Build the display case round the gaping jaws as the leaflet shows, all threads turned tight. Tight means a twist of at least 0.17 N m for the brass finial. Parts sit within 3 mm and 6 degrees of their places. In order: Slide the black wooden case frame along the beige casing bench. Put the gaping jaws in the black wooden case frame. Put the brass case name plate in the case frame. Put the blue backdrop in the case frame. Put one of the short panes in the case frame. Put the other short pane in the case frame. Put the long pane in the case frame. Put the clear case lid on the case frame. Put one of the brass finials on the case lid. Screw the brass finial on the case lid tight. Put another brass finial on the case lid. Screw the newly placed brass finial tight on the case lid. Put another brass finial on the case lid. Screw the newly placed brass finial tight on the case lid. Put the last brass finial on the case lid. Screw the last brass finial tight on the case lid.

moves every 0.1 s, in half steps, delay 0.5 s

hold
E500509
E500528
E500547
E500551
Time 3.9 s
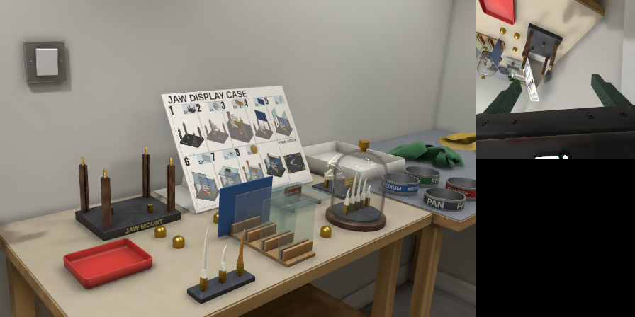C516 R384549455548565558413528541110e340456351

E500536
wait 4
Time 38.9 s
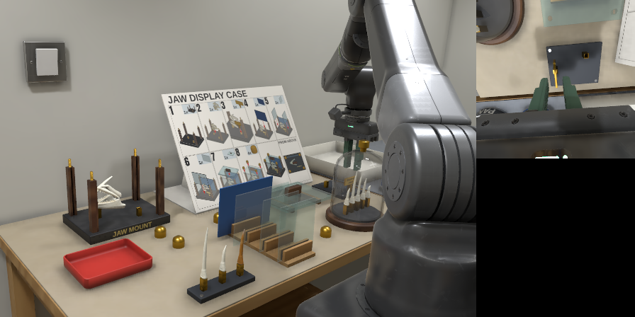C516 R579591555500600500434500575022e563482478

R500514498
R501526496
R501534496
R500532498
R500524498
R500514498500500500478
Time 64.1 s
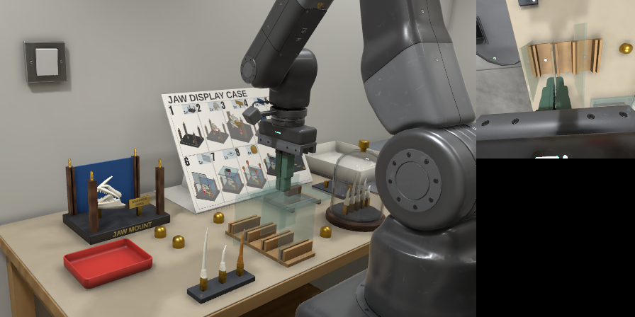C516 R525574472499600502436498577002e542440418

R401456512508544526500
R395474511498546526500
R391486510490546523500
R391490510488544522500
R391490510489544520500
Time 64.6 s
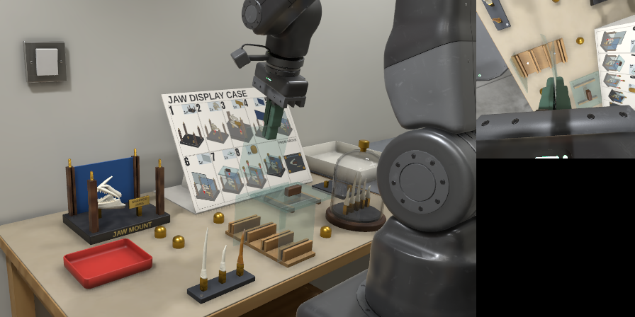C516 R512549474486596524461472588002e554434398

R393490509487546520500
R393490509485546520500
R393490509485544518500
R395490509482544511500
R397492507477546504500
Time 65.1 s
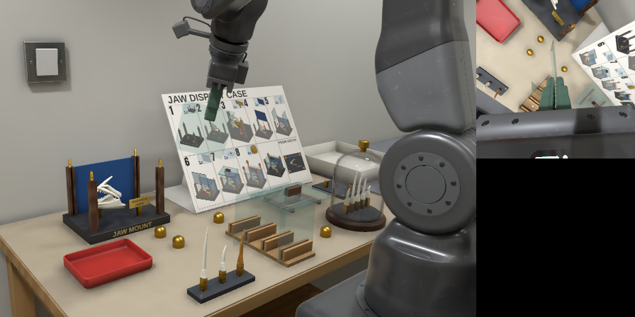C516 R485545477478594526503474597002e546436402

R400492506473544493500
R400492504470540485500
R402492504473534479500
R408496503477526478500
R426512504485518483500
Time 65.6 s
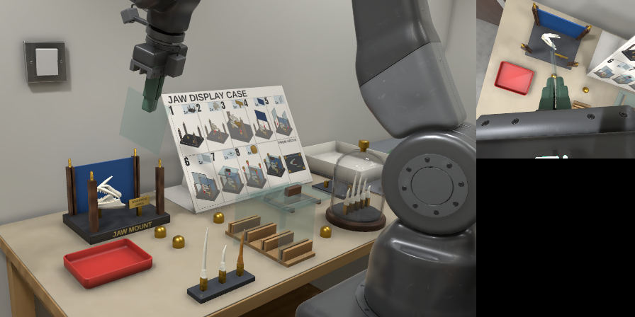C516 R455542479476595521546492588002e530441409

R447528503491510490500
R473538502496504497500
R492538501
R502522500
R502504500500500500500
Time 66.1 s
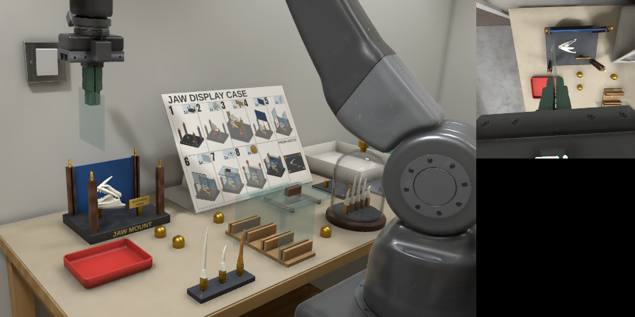C516 R427543481498600501573500568002e498463423

R502498500
hold
hold
hold
R504496501
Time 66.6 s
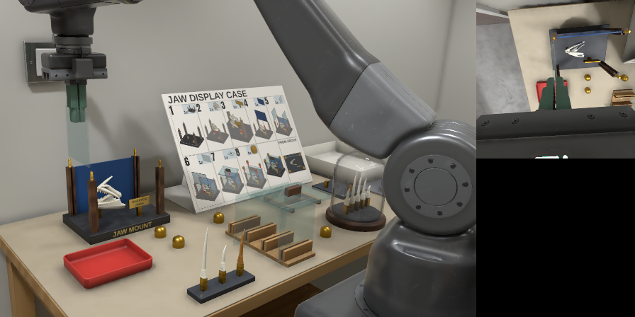C516 R423550481500600500574500567002e493468425

hold
R504496499
hold
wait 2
R502500500
R502504500
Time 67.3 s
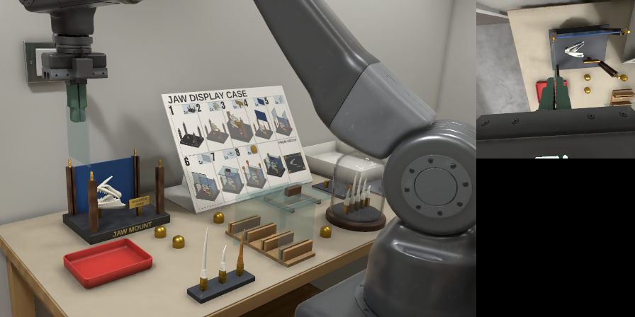C516 R423550481500600500574500567002e493468425

R502508500
R502510500
R504510501
R504510501
R502510500
R502510500
R502510500
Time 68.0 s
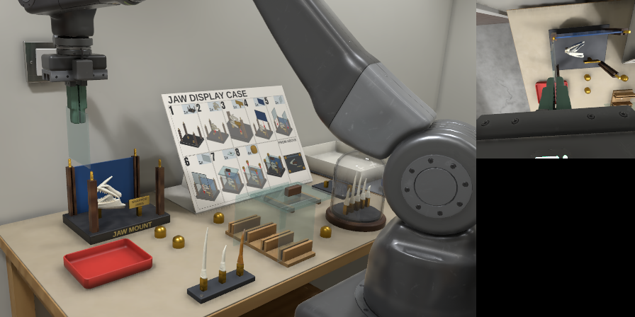C516 R423551481500600500574500567002e493469425

R502508500
R502508500
R502510500
R502508500
hold
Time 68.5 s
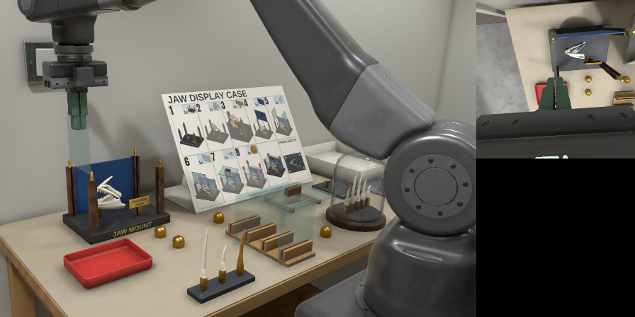C516 R423554481500600499574500567002e492470426

hold
hold
R502516500
R502536500
R502554500
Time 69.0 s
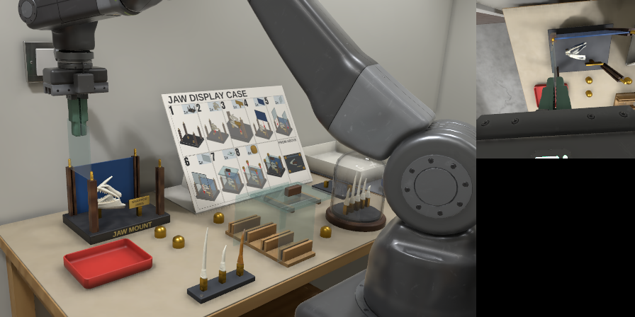C516 R423557481500600499574500567002e492470426

R502564500
R502566500
R502564500
R502554500
R502542500
R502528500
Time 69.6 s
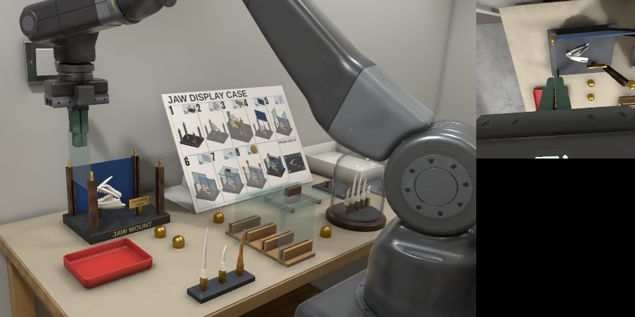C516 R423567481500600499574500567002e489474427

R502518500500500500514
hold
hold
R502498498
hold
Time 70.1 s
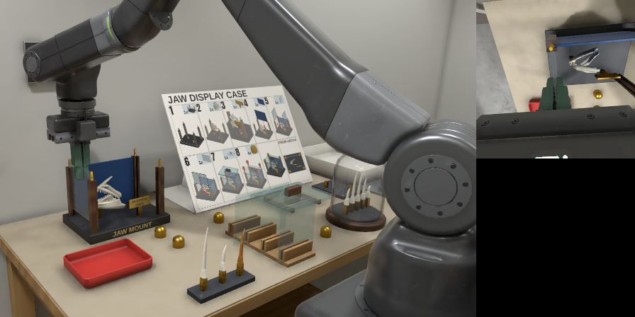C516 R423581481500600499574500567002e486479429

hold
hold
hold
hold
R502478500
R502456500
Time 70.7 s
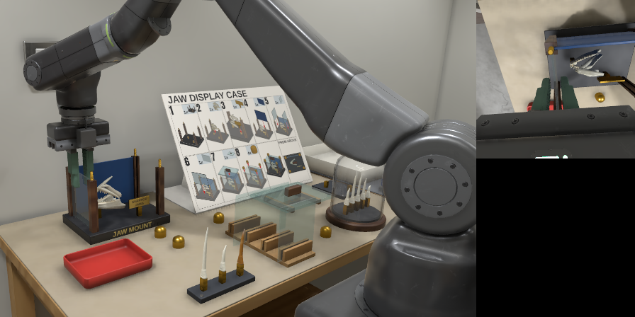C516 R423584481500600499574500567016e485480430

R506436499
R517428497502498502503
R540440492505492507500
R564458490508486511504
R585476488515476517500
R598488486523466522500
R604494485529458521500
R606494485530454515503
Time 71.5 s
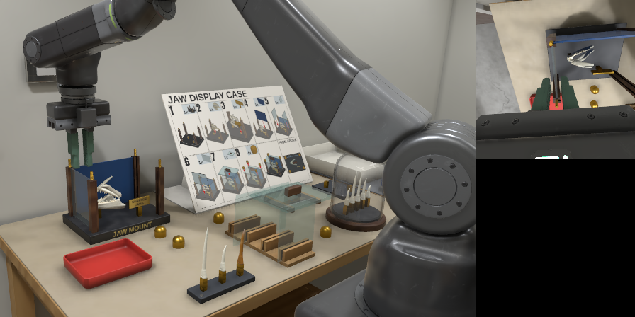C516 R424571481500600500574500567016e490473427

R606496483528450505500
R608496483525450496500
R608496481520452489500
R611496480517452485500
R611496480515450480500
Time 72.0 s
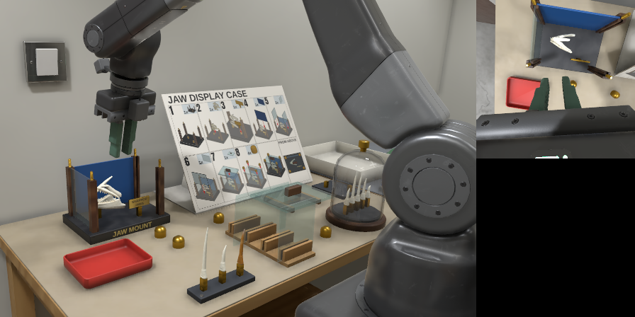C516 R450565478479596517550496586023e516449417

R610496482514452478500
R610498482512452478500
R611498480510452477500
R611498478502452474500
R613498476493454470500
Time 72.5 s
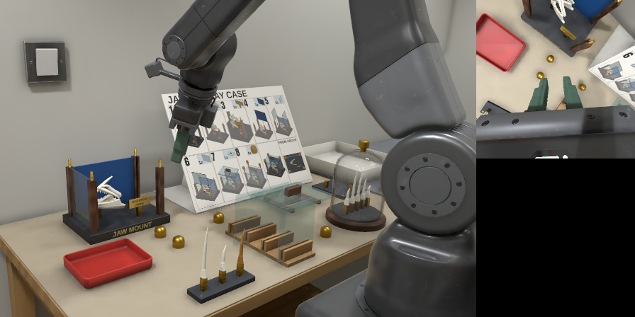C516 R479564473475594525504476597023e534440409

R611500476481460470500
R606504473472470473500
R585520477475480480500
R561536486482488487500
R534546493489494494500
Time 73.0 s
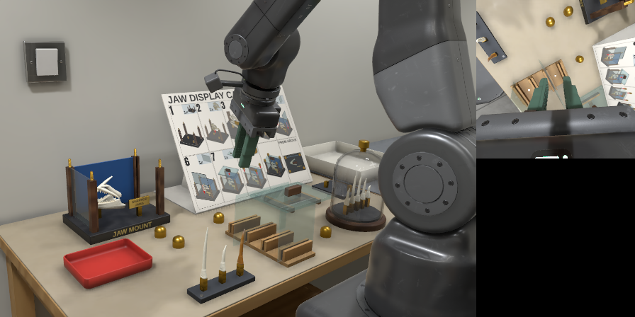C516 R510564467485596522455474585023e548435403

R513544496
R502526498
hold
hold
hold
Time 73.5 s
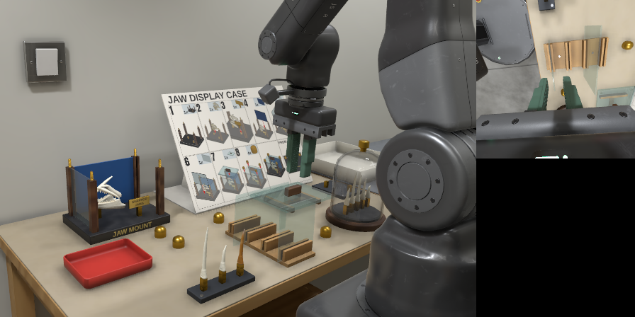C516 R533569462499600501434499575023e548437410

hold
hold
R498502500
R496502499
hold
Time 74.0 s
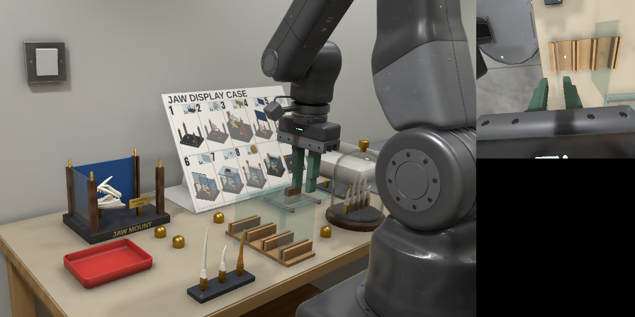C516 R534574461500600500434500575023e547438413

R500498498
hold
R500502498
R500514500
R500528502
R502542502
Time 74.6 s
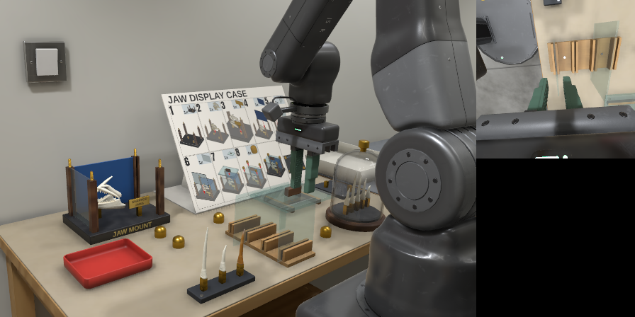C516 R533574462500600500434500575023e546438413

R500548500
R500540498
R500526498500500500477
R500512498
hold
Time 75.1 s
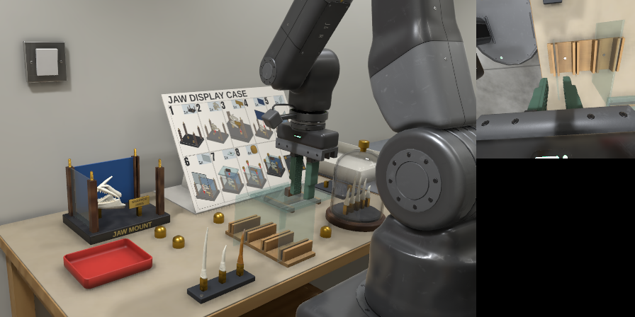C516 R533580462500600500434500575023e542440419

hold
hold
hold
hold
R502484500
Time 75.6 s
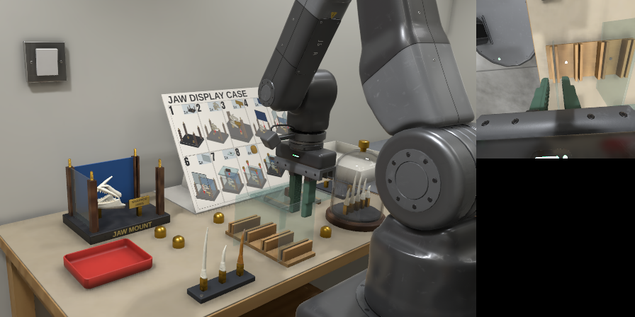C516 R533587462500600500434500575002e538443425

R502470500
R500458498
R498450500502502500500
R491432505508506503500
R482414511517512507500
R464410520526520514500
R445416529531530521500
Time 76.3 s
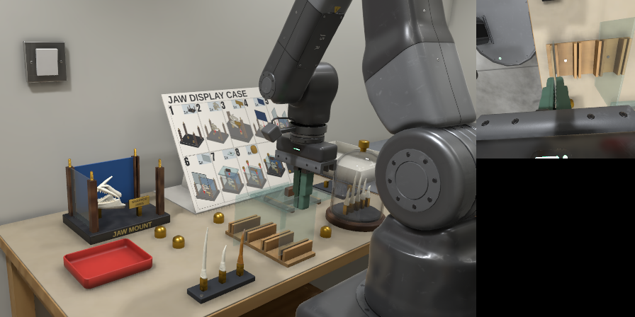C516 R533581462500600500434500575002e542440420

R427430539524540524500
R416444543512546526500
R410458544502548525500
R408466544494550523500
R406468543492550521500
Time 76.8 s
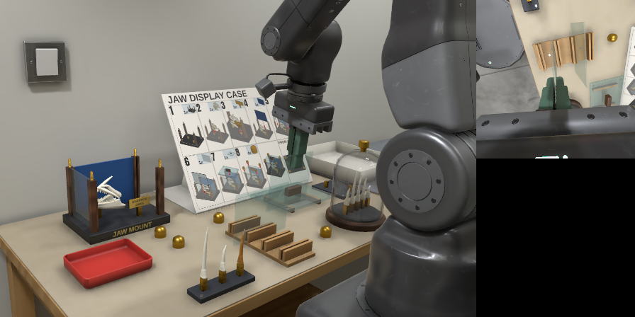C516 R525559466491598519448479583002e555434398

R406468541491550521500
R408468542491550521500
R410468542489550520500
R408468542487550518500
R410470540482550513500
